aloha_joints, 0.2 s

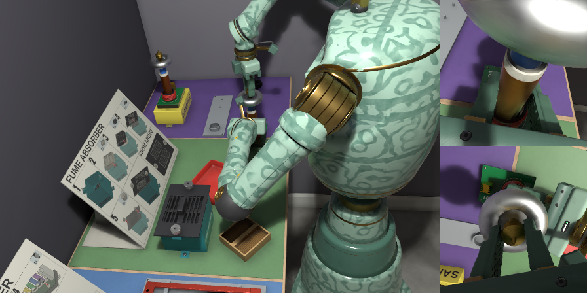R joints 108 25 -106 114 123 -90 68, 387 -71 1040, 0 0 -100, -71 70 0, 25. L joints 40 29 -73 108 52 -34 6, 389 -73 912, 27 -84 -47, -95 -30 0, 31. Torso joints 380. Base. Camera -147 921 1750, 44 -64 -64, -87 -47 -13
[0.690, 0.503, -1.275, 1.884, 0.906, -0.592, 0.104, 0.28, 1.883, 0.436, -1.854, 1.991, 2.144, -1.573, 1.183, 0.22, 0.380, 0.000, 0.000, 0.000]

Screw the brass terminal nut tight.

[0.688, 0.504, -1.275, 1.884, 0.903, -0.585, 0.099, 0.18, 1.949, 0.415, -1.930, 1.985, 2.154, -1.485, 1.579, 0.18, 0.379, 0.000, 0.000, 0.000]
